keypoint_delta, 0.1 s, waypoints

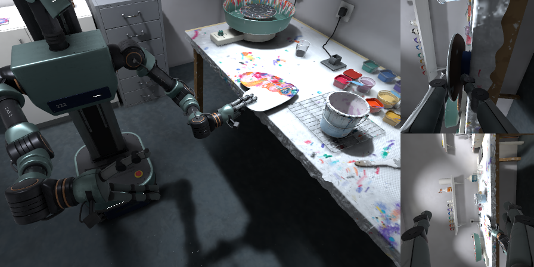R -113 453 295, 97 1 25, -1 100 0, 126, tips 0 -76 145, 12 74 147, -12 74 147. L 200 674 785, 86 -5 50, 4 100 2, 11, tips 0 -5 151, 12 -33 158, -12 -32 157. Camera 678, 0 73 68, 100 0 0

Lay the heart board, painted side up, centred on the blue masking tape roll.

R500499499500500502500500502t500500500i500500500m500500500 L500499500502531501499471500t500522505i500490498m500489497
